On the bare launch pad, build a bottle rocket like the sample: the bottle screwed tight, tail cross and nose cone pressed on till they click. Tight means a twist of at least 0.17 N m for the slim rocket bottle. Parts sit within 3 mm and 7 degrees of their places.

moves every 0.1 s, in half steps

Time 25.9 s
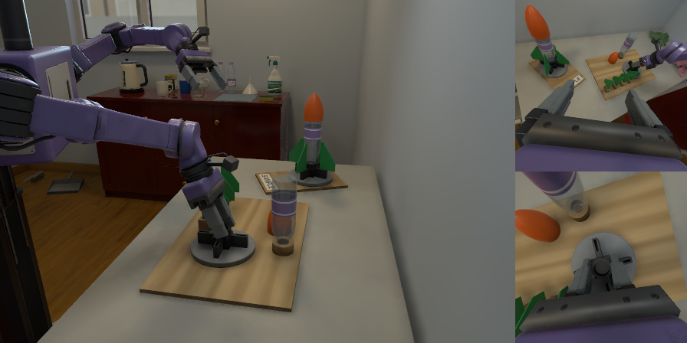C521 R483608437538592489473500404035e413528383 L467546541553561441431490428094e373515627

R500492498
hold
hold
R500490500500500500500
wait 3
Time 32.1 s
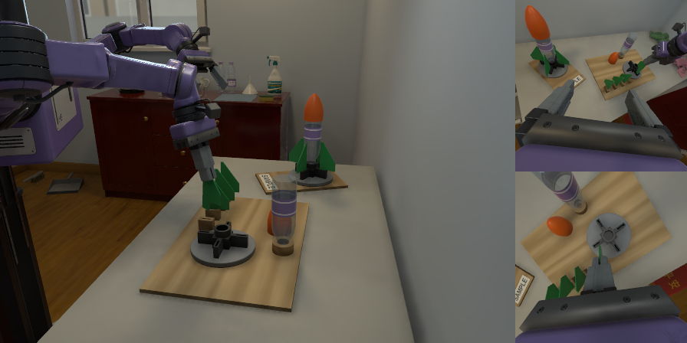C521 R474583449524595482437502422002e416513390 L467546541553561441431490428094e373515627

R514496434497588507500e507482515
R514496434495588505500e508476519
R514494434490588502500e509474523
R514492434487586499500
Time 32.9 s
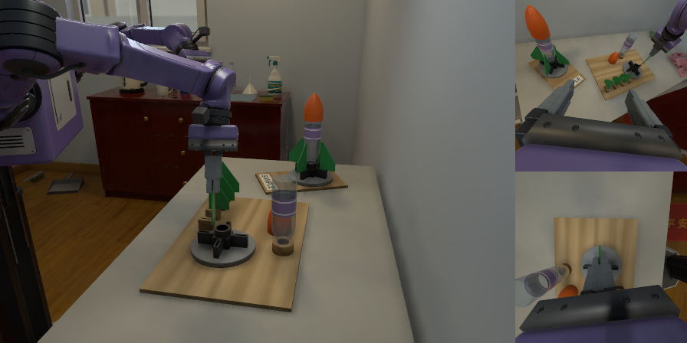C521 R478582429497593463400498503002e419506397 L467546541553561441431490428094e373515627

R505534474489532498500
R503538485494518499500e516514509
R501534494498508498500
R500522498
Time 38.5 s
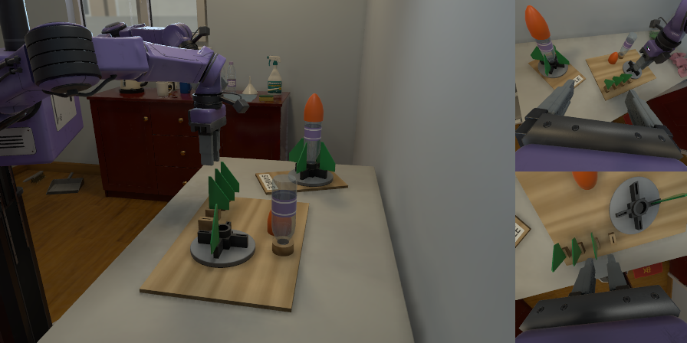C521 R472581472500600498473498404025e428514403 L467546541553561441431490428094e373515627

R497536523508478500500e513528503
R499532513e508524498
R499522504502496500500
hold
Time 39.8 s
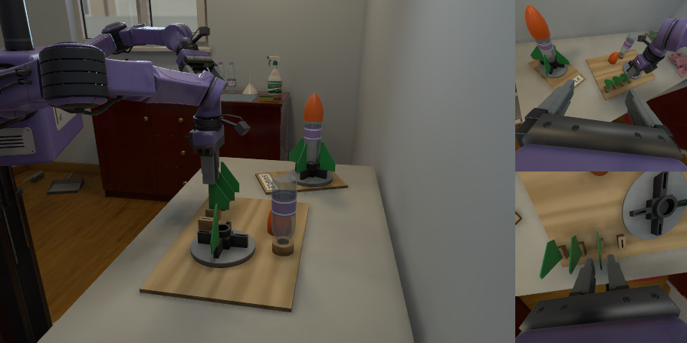C521 R472595474500600500481500402025e431521403 L467546541553561441431490428094e373515627

R500534500
hold
hold
R500502500
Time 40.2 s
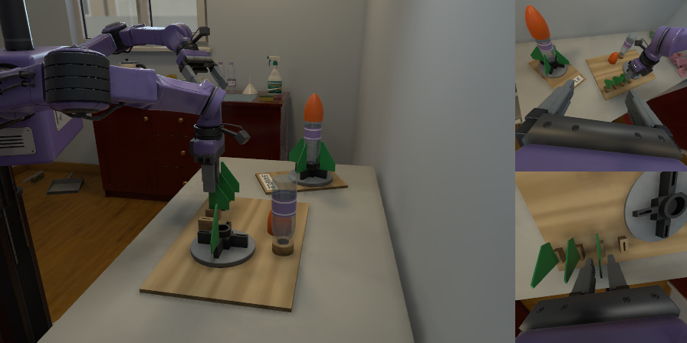C521 R472599474500600500481500402025e431523404 L467546541553561441431490428094e373515627

R500500500500500500475
hold
hold
hold
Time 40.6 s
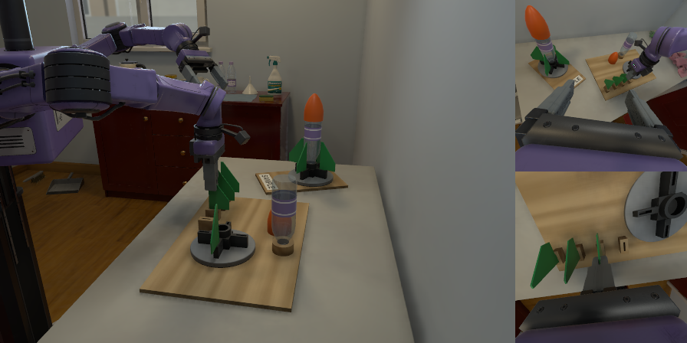C521 R472599474500600500481500402002e431523404 L467546541553561441431490428094e373515627

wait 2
R500492500
R500482500
R500462500
R500444500e493482495
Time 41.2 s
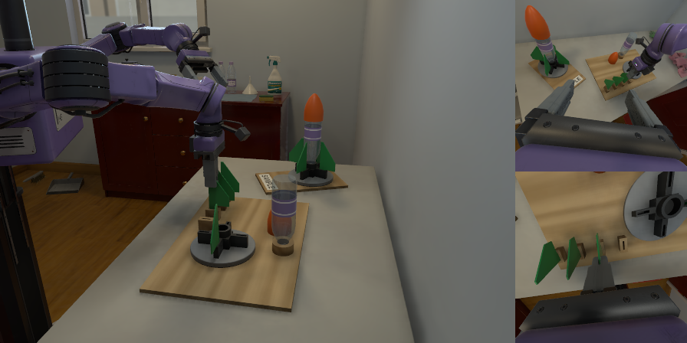C521 R472596474500600500481500402002e431522404 L467546541553561441431490428094e373515627

R500430498498504498500e491476496
R499428496500510500500
R500440490500526500500
R501456484500540500500
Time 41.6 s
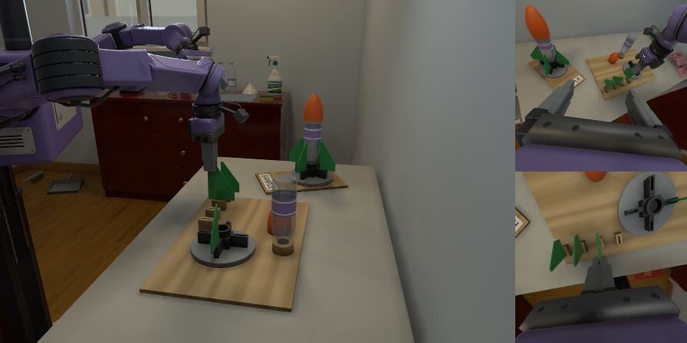C521 R472585474500600500474500403002e429518402 L467546541553561441431490428094e373515627

R499476476500560500500
R498488472500574502500
R499494467500584502500e482486483
R501496465498588502500e482488483
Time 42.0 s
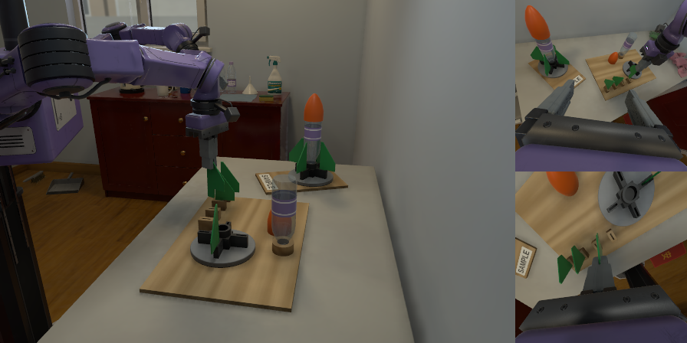C521 R472583469500600500439500421002e426514400 L467546541553561441431490428094e373515627

R501498465498588502500
R501498465498588500500
R499498465498590500500
R499498465498590500500
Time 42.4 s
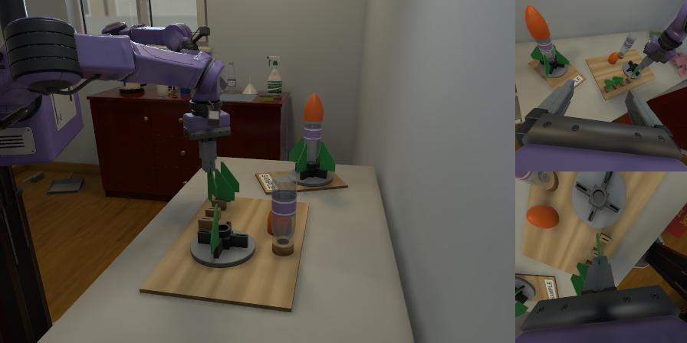C521 R472583464499600500409499459002e423512398 L467546541553561441431490428094e373515627

R499498465500590500500e480490484
R499498465500590500500e480492484
R499498465500590502500e480492484
R499498465498590502500e481488486
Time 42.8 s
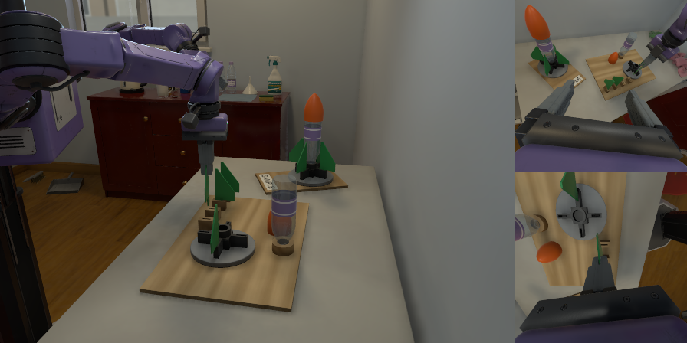C521 R472582458499600500400499507002e420511395 L467546541553561441431490428094e373515627

R499498465498590502500e481488488
R501496465498588500500e481488488
R501498465498588500500e479488486
R501496465498590500500e479486488
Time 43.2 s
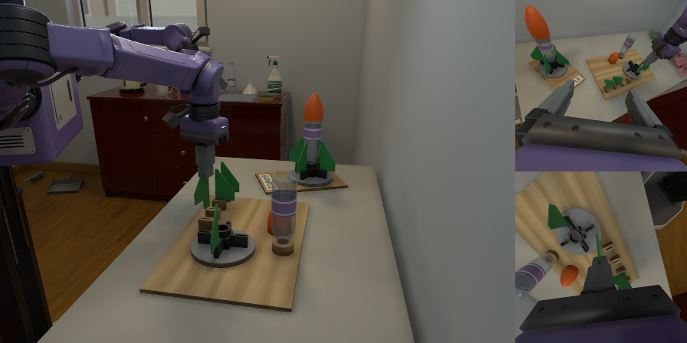C521 R472582453499600500415499553002e417509393 L467546541553561441431490428094e373515627

R499498465498590500500e479486490
R499496465498590500500e479486490
R499498465498590502500
R499498465498590502500
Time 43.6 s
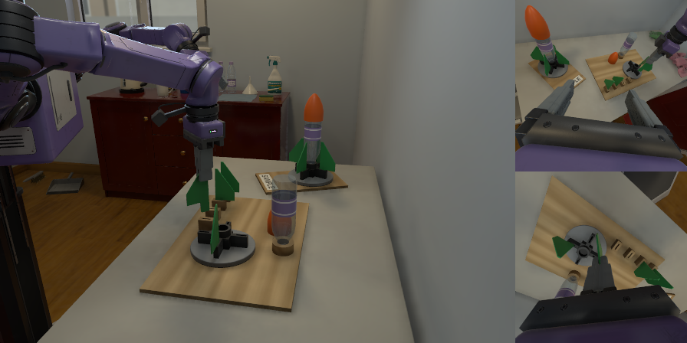C521 R471582447498600500451499587002e414507391 L467546541553561441431490428094e373515627

R499498465498590502500
R501498467498588500500e480486494
R500500469498580500500e482490494
R500508473498572500500e487494495
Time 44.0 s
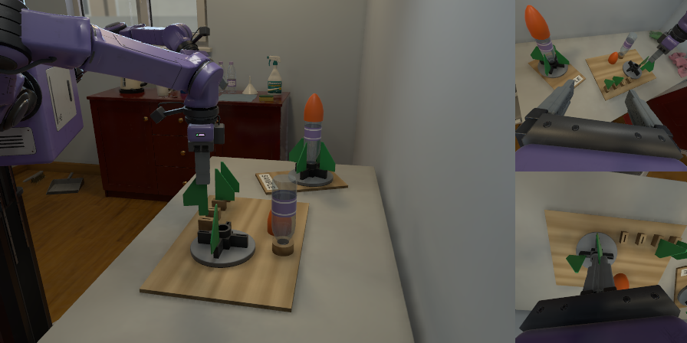C521 R471582442498600501496499600002e411504390 L467546541553561441431490428094e373515627

R500522480498554500500
R499536486498538500500
R500540492
R499534496500510500500
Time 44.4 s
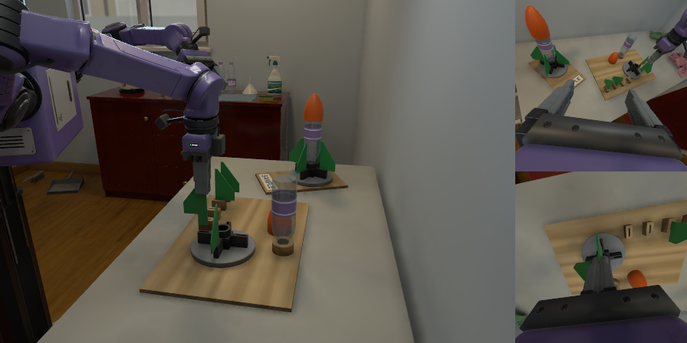C521 R471587440497600500517500599002e410504390 L467546541553561441431490428094e373515627

R500522498
hold
hold
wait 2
R502500502
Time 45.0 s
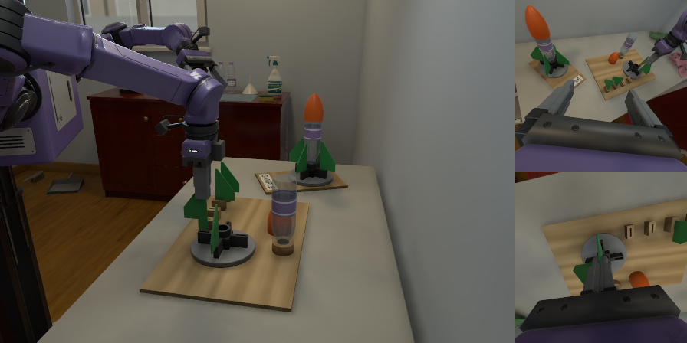C521 R471589440498600500518500598002e411505390 L467546541553561441431490428094e373515627

hold
R503502503
R500504502
R500508502
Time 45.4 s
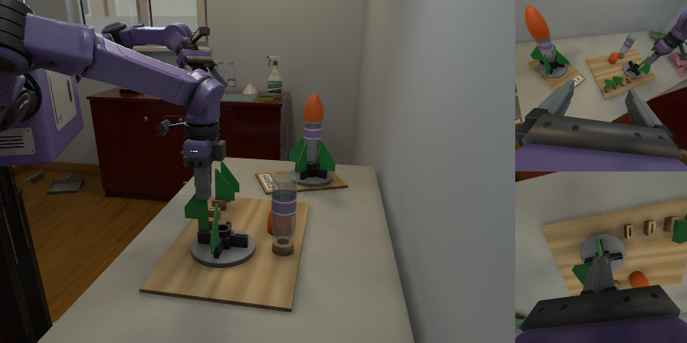C521 R472589440498600500518500598002e411505391 L467546541553561441431490428094e373515627

R500510500
R500512500
R500512500
hold
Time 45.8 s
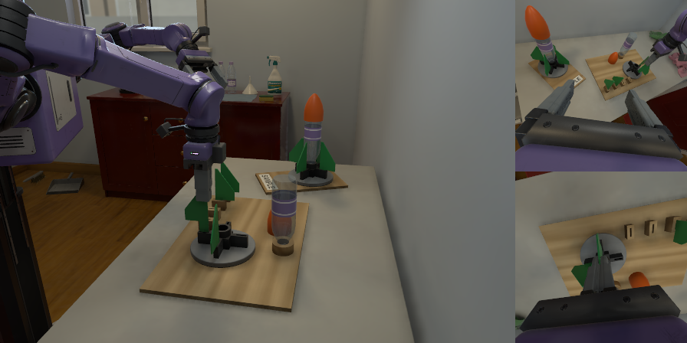C521 R472590440498600500518500598002e412505391 L467546541553561441431490428094e373515627

hold
hold
R500504498
R500500498
R500496498
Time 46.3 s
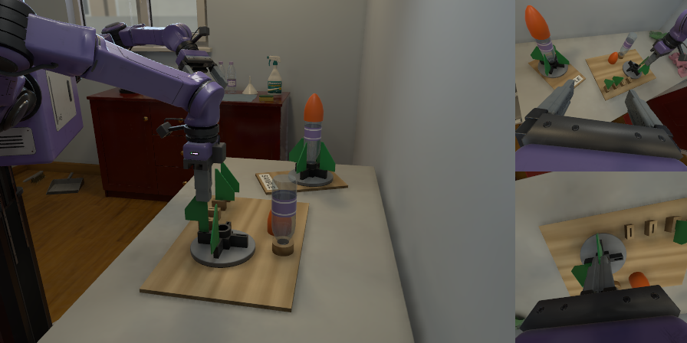C521 R472590440498600500518500598002e412505391 L467546541553561441431490428094e373515627

R500492500
R500490500
hold
hold
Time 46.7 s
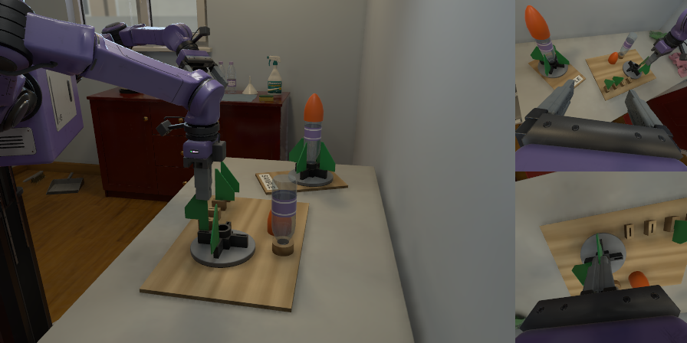C521 R472589440498600500518500598002e411504391 L467546541553561441431490428094e373515627

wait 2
R500502500
hold
R498506500
R500508500
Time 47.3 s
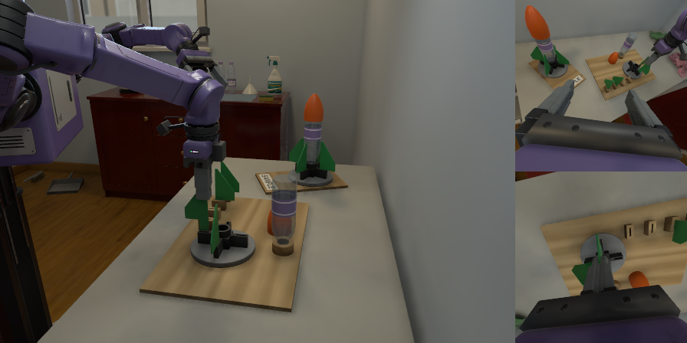C521 R472589440498600500518500598002e412504391 L467546541553561441431490428094e373515627

R500512498
R500512498e503510495
hold
hold
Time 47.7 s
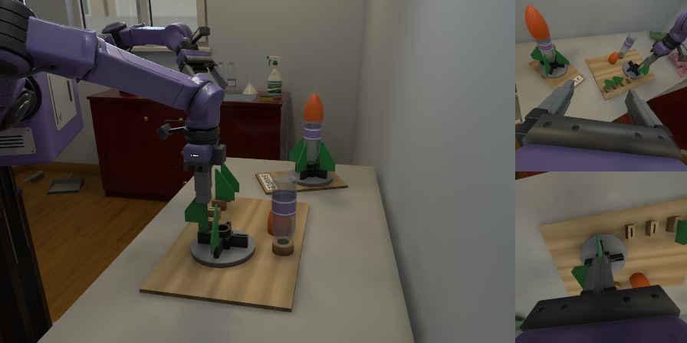C521 R472591440498600500518500598002e412505391 L467546541553561441431490428094e373515627

hold
hold
R500506502
R500510500
R498520500
